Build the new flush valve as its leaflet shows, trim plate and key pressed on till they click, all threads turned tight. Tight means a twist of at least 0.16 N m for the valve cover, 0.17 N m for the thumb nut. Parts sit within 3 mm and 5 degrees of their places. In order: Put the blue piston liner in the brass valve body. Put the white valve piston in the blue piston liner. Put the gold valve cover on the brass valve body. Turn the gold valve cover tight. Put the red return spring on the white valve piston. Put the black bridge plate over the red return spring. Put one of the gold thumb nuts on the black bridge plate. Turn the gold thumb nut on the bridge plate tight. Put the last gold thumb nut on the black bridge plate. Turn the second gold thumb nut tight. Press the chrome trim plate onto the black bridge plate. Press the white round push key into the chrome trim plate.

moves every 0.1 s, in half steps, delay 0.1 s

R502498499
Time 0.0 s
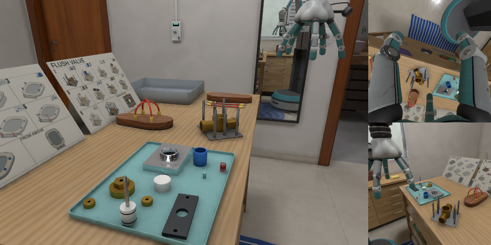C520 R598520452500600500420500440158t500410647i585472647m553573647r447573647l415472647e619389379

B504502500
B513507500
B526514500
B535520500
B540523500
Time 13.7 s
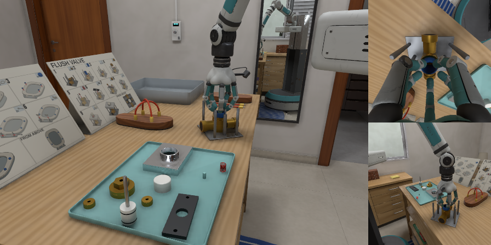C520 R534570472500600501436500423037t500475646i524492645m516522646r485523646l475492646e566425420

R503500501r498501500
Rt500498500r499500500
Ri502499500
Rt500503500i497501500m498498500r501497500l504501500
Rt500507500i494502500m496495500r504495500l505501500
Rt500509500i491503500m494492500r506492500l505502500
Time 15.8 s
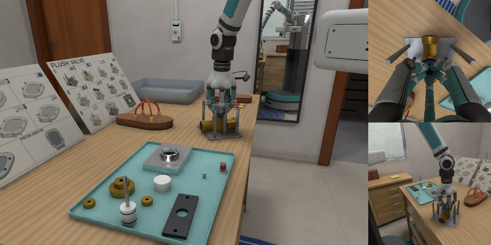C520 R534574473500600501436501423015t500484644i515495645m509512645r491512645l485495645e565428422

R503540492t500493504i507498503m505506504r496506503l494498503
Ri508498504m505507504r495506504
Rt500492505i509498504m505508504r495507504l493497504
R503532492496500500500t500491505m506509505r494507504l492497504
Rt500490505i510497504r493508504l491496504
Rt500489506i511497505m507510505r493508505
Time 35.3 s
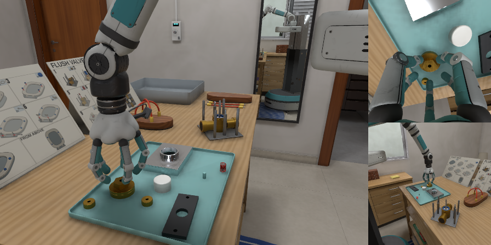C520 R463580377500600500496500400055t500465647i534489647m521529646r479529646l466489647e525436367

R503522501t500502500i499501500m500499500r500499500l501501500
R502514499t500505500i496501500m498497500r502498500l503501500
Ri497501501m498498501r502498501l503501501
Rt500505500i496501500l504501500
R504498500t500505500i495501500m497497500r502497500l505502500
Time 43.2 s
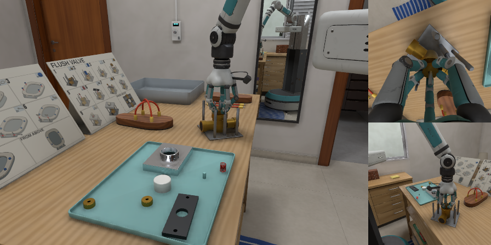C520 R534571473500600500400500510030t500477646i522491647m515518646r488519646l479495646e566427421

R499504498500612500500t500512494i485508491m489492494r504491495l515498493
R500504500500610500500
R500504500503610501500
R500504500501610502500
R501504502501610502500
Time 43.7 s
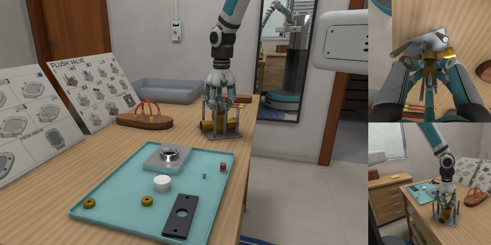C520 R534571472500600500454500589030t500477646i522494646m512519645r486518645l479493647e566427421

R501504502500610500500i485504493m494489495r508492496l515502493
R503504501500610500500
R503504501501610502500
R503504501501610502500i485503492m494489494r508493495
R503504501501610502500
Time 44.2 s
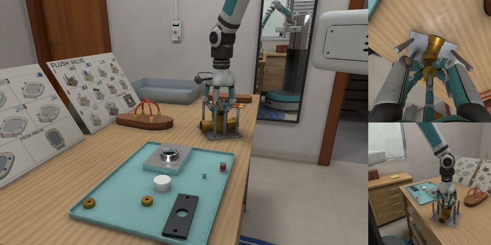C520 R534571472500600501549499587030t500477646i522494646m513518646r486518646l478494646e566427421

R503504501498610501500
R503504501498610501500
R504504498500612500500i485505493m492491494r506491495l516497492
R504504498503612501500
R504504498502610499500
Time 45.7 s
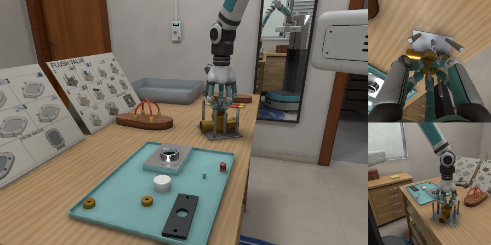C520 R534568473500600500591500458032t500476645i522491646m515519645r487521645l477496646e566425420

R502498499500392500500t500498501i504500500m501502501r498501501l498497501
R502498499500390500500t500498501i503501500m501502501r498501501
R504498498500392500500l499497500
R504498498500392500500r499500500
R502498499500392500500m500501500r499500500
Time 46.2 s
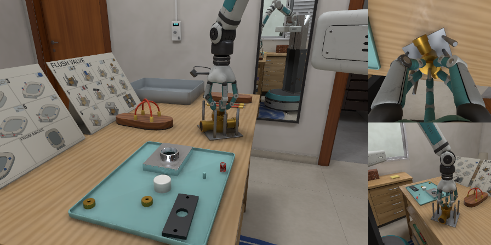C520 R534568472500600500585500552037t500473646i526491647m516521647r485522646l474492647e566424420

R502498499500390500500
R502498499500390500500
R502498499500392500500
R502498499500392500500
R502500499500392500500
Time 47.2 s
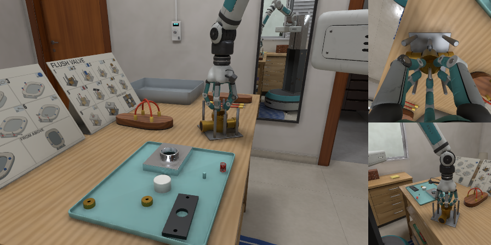C520 R534568473500600500417500556038t500473646i526492647m516522647r484522646l474491646e567424420

R502498499500392500500
R502498499500392500500
R502498499500392500500
R502498499500392500500
R502500499500390500500
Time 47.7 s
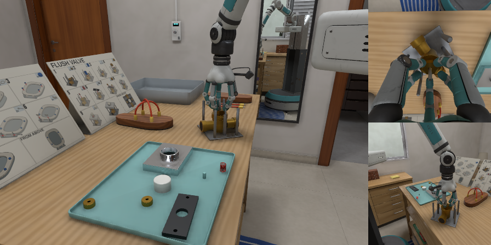C520 R534568473500600500408500461038t500473646i526492647m516522647r484522646l474491646e567424420

R502504499500392500500i499500500m499499500
R502506499500406500500t500503500i496501500m497497500r502497500l504501500
R502508499500426500500t500504500i495502500m497496500r503496500
R502506499500454500500t500504500i495502500m497496500l504501500
R502502499500480500500t500504500i495502500m497496500r503496500l505502500
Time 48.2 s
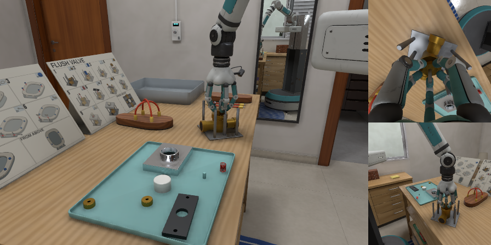C520 R534570473500600500467500406032t500476646i523493647m514519647r486520647l476492647e566426420

Rt500501500i498500499m499498499r501498499l502501499
Rt500505498i492502496m496493496r505494496l507503496
Rt500505497m495493495r505493496l507503496
Rm496493496r504494496
Rl505501498
Rm497495498r503495498
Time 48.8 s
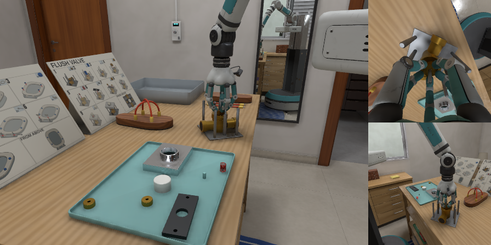C520 R534570473500600500471500404026t500478646i520494646m512517645r488517645l479494645e566426420

R502502499501502502500m497495498r503496498l505501498
R502504499501518502500i494502497m497496498r503495498l505501498
R502506499500544500500t500503499i493502496m496495497r504495497l507502497
R504506498500572500500t500503499i491503496m495494497r504494497
R504506498500594500500t500504499m494493496r505493496l509502496
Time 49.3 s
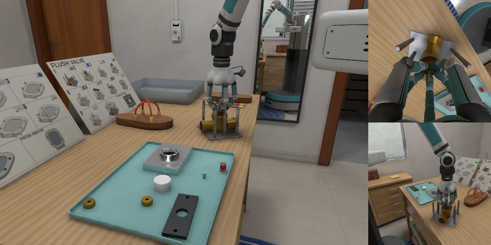C520 R534570472500600500452500412022t500481644i519494645m512515645r489516645l480494645e566426420

R504506498500608500500t500504498i489504495m494492495r506492495l510503495
R504506498500612500500t500505497i488504493m493491494r507491494l511503494
R504506498500612500500t500506497r507490494l512503494
R504506498500610500500
R504506498501610502500
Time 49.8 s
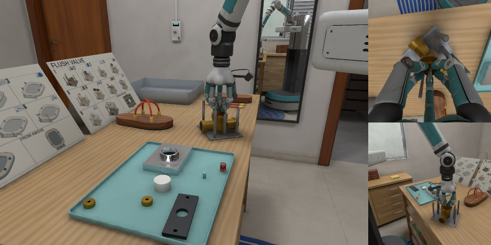C520 R534570473500600500400500498022t500481644i519494645m511515645r489516645l480494645e566426420

R504506498501612502500
R504506498500612500500
R504506498498612501500
R504506498500612500500
R504506498500612500500
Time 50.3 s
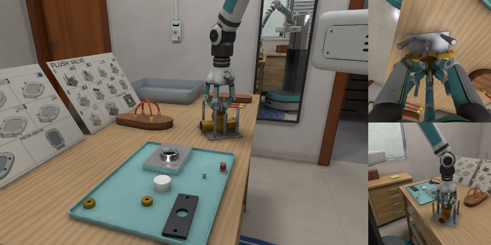C520 R534570473500600500436500577022t500481644i519494645m511514645r489516645l480494645e566426420

R504506498501612502500
R504506498501612502500
R502506499500612500500
R502506499500612500500
R502506499500610500500
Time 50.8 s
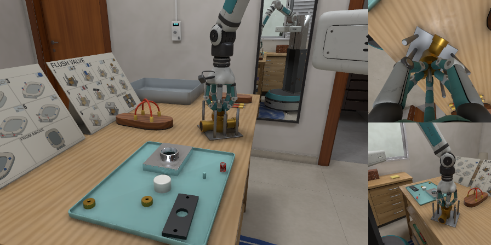C520 R534570473500600500531500595022t500481644i519494645m511515645r488516645l480494645e566426420

R502506499501610502500
R502506499501612502500
R502506499500612500500
R502506499500612500500
R502506499502612499500
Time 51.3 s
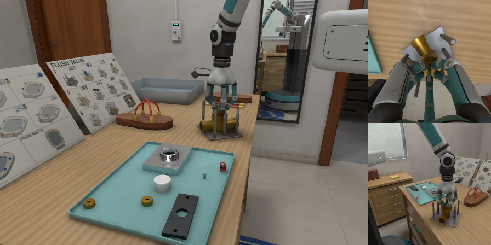C520 R534570473500600499597500526022t500481644i519494645m511515645r488516645l480494645e566426421

R502506499502612499500
R502506499500610500500
R502506499500596500500
R502506499500578500500
R502502499502550499500t500504498i490503495m494493495r506492495l510503495
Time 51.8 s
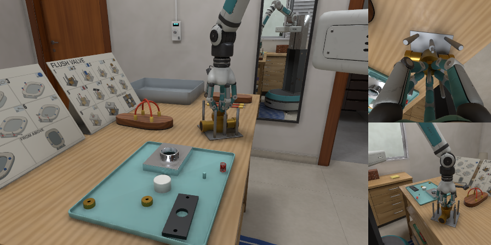C520 R534570472500600499579500439022t500481644i519494645m511515645r489516645l480494645e566426421

R502496499t500498500i497501498m499499498r501498498l503500498
R502492499500488500500t500493502i505499501m503505501r497504501l496498501
R503492501501460502500t500492503i506498502m504507502r496506502l495498502
R503492501501432502500i507497502m505507503r495506502l494498502
R504494498500408500500t500497501i504498501m503504501r497504501
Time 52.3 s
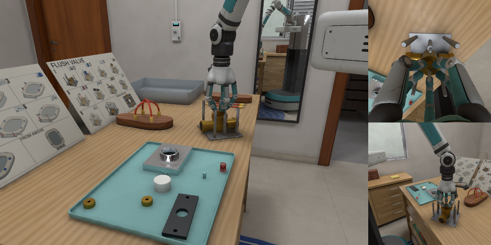C520 R534569473500600500582500443032t500475646i523493646m514519646r486519646l477493646e566425420

R501496497500394500500r499501500
R501498497500392500500
R502498499500392500500
R503498501500392500500
R502498499500390500500
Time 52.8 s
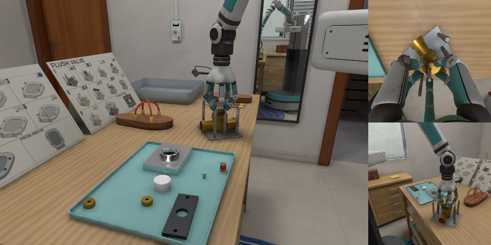C520 R534569473500600500594500535037t500473647i526492647m516522646r484521647l474492647e566425420

R504500498500390500500
R502498499500392500500
R502498499500392500500
R502498499500392500500
R504500498500392500500
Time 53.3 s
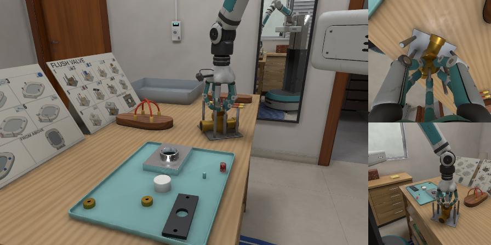C520 R534569473500600500522500598037t500473647i526492647m516522646r484521647l474492647e566425420

R502500499500392500500
R502498499500390500500
R502498499500390500500
R502498499500392500500
R502498499500392500500
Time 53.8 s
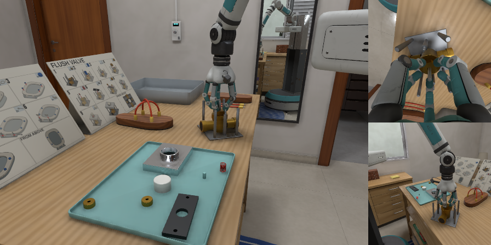C520 R534569473500600500430500571037t500473647i526492647m516522646r484521647l474492647e566425420

R502498499500392500500
R502498499500392500500
R504498498500390500500
R504498498500390500500
R502498499500392500500
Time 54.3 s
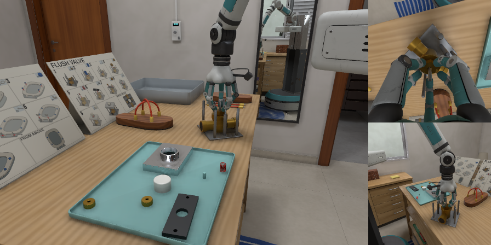C520 R534569472500600500402500479037t500473647i526492647m516522646r484521646l474492647e567425420

R502500499500392500500
R502504499500392500500t500501500i499500500l501500500
R502506499500406500500t500505500i496502500m498497500r502497500l505502500
R502508499500426500500i495502500r503496500
R502506499500454500500t500505500i495502500l506502500
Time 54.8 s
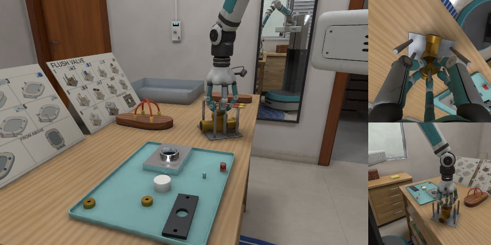C520 R534570473500600500457500410034t500476647i524492647m514521646r485520647l476492647e566425420

R504504498501480502500t500503500i495502500m498497501r503496500l501500500
Rt500500499i499500500m498497501r501500500
Rt500500499m497496500
R502502499t500505498i494501497m498497498r504495497l508503497
Rt500508498i490503496m497495496r506492496l511504495
R502502499
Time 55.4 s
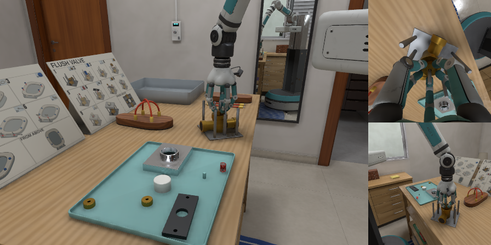C520 R534570473500600500471500404028t500478646i521493647m513518647r487518647l478492647e566426421

Rm496494496r504493497
Rt500504498i492502496r504494497
R503506497499520498500t500503498i491502496m496495497r505493496l508502496
R503506497500544500500t500504498i490503495m496494497r505492495l510503496
R503506497500572500500i489503495m495493496r506491495l511503495
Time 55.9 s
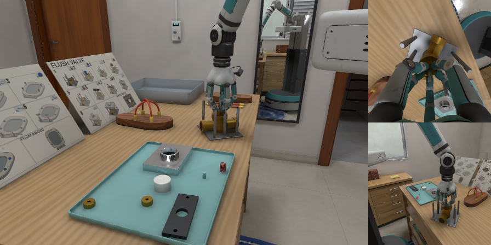C520 R534570473500600500463500407022t500483645i519494646m512516645r489517646l481494646e566426420

R503506497500594500500t500506497i488504494m494492495r507490494l512504494
R503506497498608501500t500507496i487504492m493491494r507489493l513504493
R503506497498612501500i486505492r508488493l514505493
R503506497498612501500t500508496i485505492m492490494
R503506497500610500500r508488492l514505492
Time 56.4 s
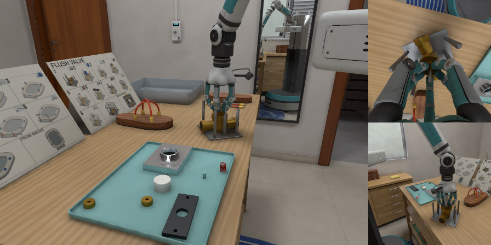C520 R534570473500600500408500460022t500483645i519494646m512515645r489516646l481494646e566426420

R501506497500612500500
R501506497498612501500
R501506497498612501500
R501506497500612500500
R501506497501612502500
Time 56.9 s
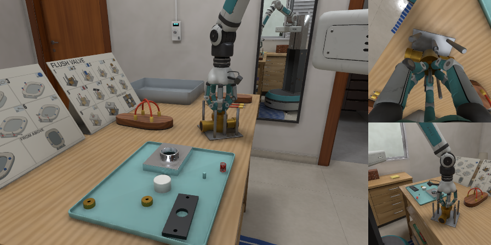C520 R534570473500600500417500555022t500483645i519494646m512515645r489516646l481494646e566426420

R501506497501612502500
R502506499500612500500
R502506499500612500500
R502506499501612502500
R502506499501612502500
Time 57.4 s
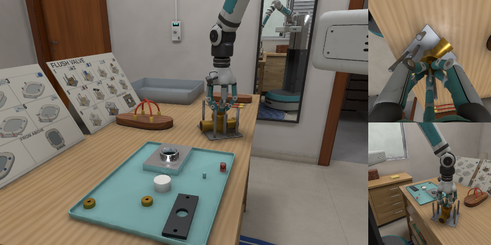C520 R534570472500600500501500600022t500483645i519494646m512515645r488516646l481494646e566426420

R502506499500610500500
R502506499500610500500
R502504499500612500500
R502504499500612500500
R502504499502612499500
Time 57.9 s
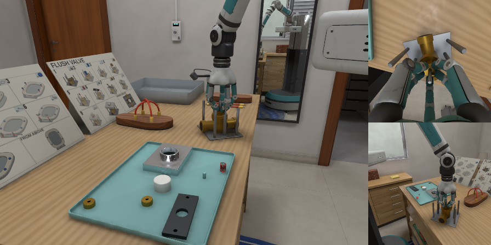C520 R534570472500600499584500553022t500483645i519494646m511515645r488516646l481494646e566426421

R502504499502612499500
R503504501500612500500
R504504500500612500500
R504504500500598500500
R504504498500576500500
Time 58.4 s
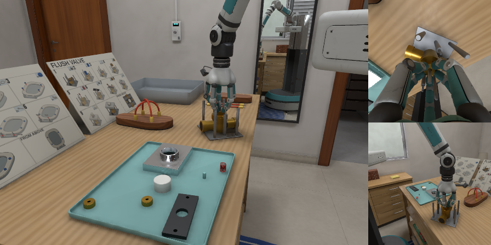C520 R534570472500600500591500458022t500483645i518494646m511516645r488516646l481494646e566426420

R504500498500548500500t500505497i488503494m494492495r507490494l512504494
R502494499t500499499i497501497m499498498r502497497l504501497
R503492501500490500500t500493501i504498500m503504501r497503500l496499500
R503492501500460500500t500491501i506498500m504506501r496505500l494498500
R503492501500432500500i507497501m504506502r496506501l493498501
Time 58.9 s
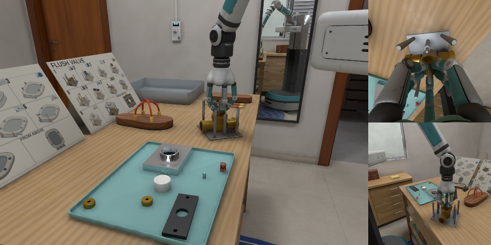C520 R534570473500600500575500434026t500479645i520494646m512516645r487517645l480493645e566425420

R504496498500408500500i504499501r498504501l496499501
R502496499501396502500r499501501
R502498499500392500500
R502498499500390500500
R501500497500390500500
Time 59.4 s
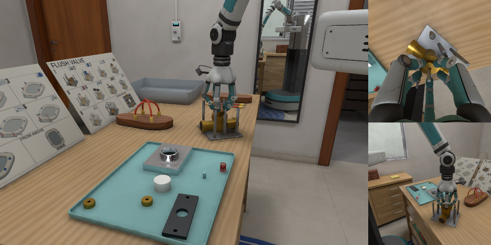C520 R534569473500600500600500505037t500473646i524493647m516521647r484521647l475492646e566425420

R504498498500392500500t500501500
R504498498500392500500
R502500499500392500500
R502500499500392500500
R502498499500390500500
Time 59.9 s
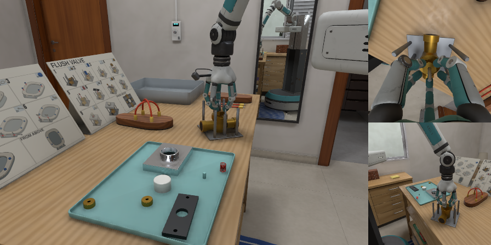C520 R534569473500600500550500587036t500474646i525492647m516521647r484521647l475492646e566425420

R502498499500390500500
R502498499500392500500
R502498499500392500500
R502498499500392500500
R504498498500392500500
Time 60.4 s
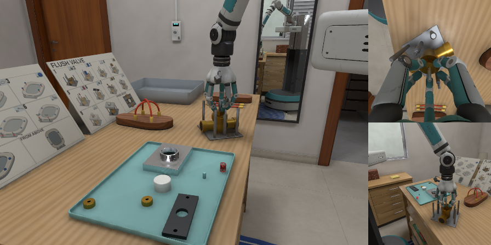C520 R534569473500600500454500589036t500474646i525492647m515521647r484521647l475492646e566425420

R504500498500390500500
R502500499500390500500
R502498499500392500500
R502498499500392500500
R502498499500392500500
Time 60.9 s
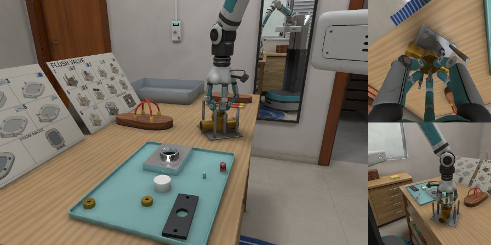C520 R534569472500600500400500509036t500474646i524492647m515521647r484521647l475492646e566425420

R502498499500390500500
R502500499500390500500
R502502499502392499500i499500500m499499500r501499500
R502506499500406500500t500503500i496501500m497496500r503496500l503501500
R502508499500426500500t500504500i495501500r504496500l504501500
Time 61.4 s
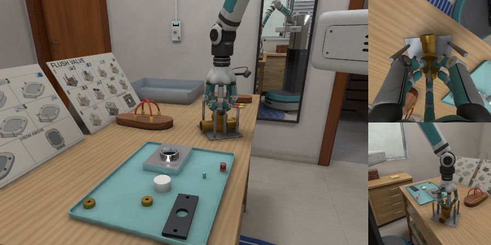C520 R534569473500600500438500421036t500474646i525492647m515521647r484521647l475492646e566425420

R503508501500454500500i495501500m497495500r504495500l504501500
Rt500504500i495502500m497495500r501499499l505501500
Rt500502499i495501497m497496497r503496497l503502498
Rt500504497i491502495m495493495r506492495l507503496
hold
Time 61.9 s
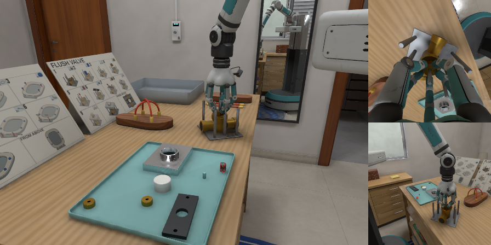C520 R534571473500600500471500404027t500478646i520494647m512518647r487517646l478493647e566426421

Rt500504498i493501497r505493497
Rr504494497
Rt500502500i493502497m496494497r505493496l506503497
Rt500502499i491503496m495493496r506492496l507503497
R504504498501518502500t500503499i490503495m494492496r506491495l509503496
R504506498501542502500t500504498i489504494m493491494r507490494l510504495
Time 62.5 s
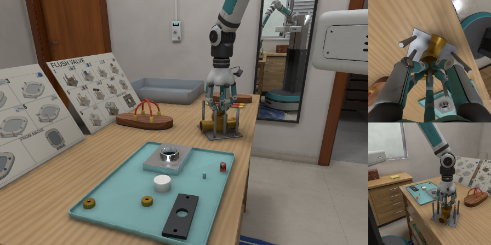C520 R534570472500600500470500405022t500482644i519494646m511515645r489516646l481493645e566426421

R504508498500570500500t500505497i488504493m493490494r508489493l511504494
R504508498500592500500t500506497i487505493m492489493r508488492l512505493
R504508498500606500500
R504508498500610500500i487505493l512505494
R504508498500610500500
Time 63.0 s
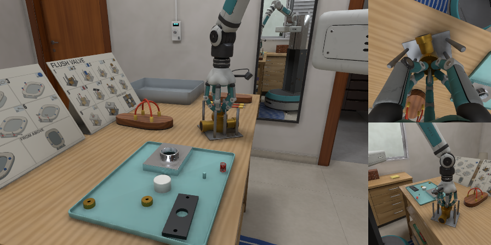C520 R534570473500600500414500450022t500481644i519493646m511515645r489516646l481493645e566426420

R505508498500610500500
R505508498498610501500
R505508498498608501500
R503508497500608500500
R503508497500610500500
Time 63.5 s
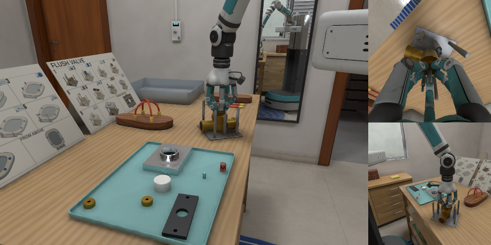C520 R534571473500600500410500543022t500481644i519493646m511515645r489516646l481493645e566426421

R503508497500610500500
R503508497500610500500
R503508497500600500500
R503508497501588502500
R503508497501572502500
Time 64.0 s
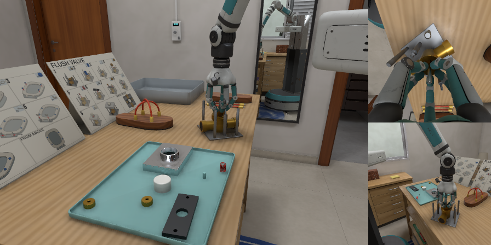C520 R534571473501600500481500598022t500482644i517491645m513513645r490517646l480495645e566426421

R503508497498560501500
R503508497498548501500
R502508495500536500500
R502508495500524500500l514499494
hold
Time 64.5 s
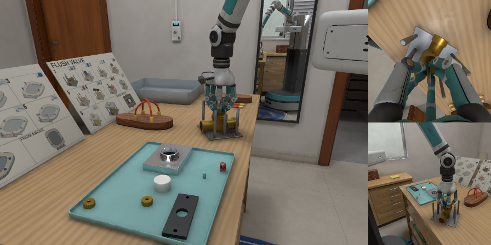C520 R534571473501600500523499597022t500482644i516488645m515511645r492519646l479499645e566426421

hold
R503498497
R503490497i490509494m490492494r506487493l513500494
R503488497t500502499i494508496m493496496r503490495l509499496
Rt500496501i502505499m498503499r498498498l502497499
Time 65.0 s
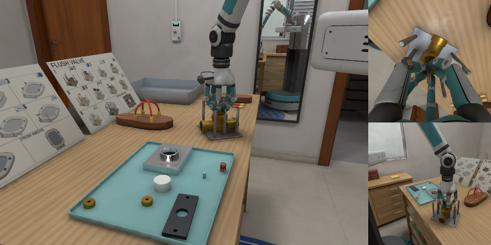C520 R534570473501600500525500597022t500482644i516488645m515512645r492519646l479498645e566426420

Rt500492502i508503501m501507501r494503500l496495501
Ri508501502m502508502r493503501l495495502
Ri508500502m501508502r494504502l495496502
Rt500498501i504500501
Rm499502500
